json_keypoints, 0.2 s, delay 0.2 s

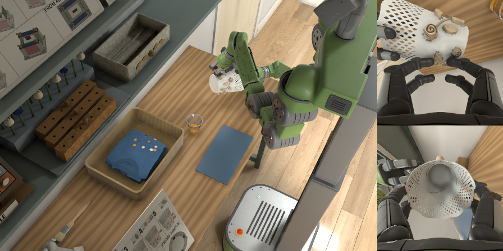R 437 -246 161, 57 81 14, 24 0 -97, 112, tips 18 -64 147, 18 64 147, -18 64 147, -18 -62 147. L 500 -194 230, 31 -16 -94, 46 89 0, 21, tips 19 18 131, 18 -18 130, -18 -18 130, -18 18 130. Base. Camera -22 1138 1606, 28 -55 -78, -87 -49 3
{"right": {"points": [368.8, -343.2, 144.5, 420.8, -245.7, 225.4, 452.4, -245.6, 97.2], "thumb": [18.3, -64.4, 147.0], "index": [18.4, 63.6, 147.0], "middle": [-18.4, 63.7, 146.9], "ring": [-18.4, -62.2, 147.1]}, "left": {"points": [463.0, -175.3, 342.3, 509.1, -176.4, 229.7, 490.4, -212.4, 229.7], "thumb": [18.8, 18.4, 130.8], "index": [18.4, -18.2, 130.3], "middle": [-18.4, -17.7, 130.3], "ring": [-18.4, 18.0, 130.2]}, "base": [0.0, 0.0, 0.000]}

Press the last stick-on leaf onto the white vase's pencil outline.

{"right": {"points": [368.7, -343.0, 144.5, 422.4, -245.7, 218.6, 450.7, -245.3, 105.0], "thumb": [17.5, -37.5, 149.9], "index": [19.4, 19.5, 148.0], "middle": [-17.4, 21.6, 148.0], "ring": [-17.4, -26.3, 148.0]}, "left": {"points": [464.5, -172.7, 342.6, 510.6, -173.7, 229.9, 491.8, -210.1, 230.0], "thumb": [18.8, 18.4, 130.9], "index": [18.4, -18.7, 130.9], "middle": [-18.4, -17.0, 130.2], "ring": [-18.4, 18.1, 130.1]}, "base": [-0.1, 0.0, 0.000]}
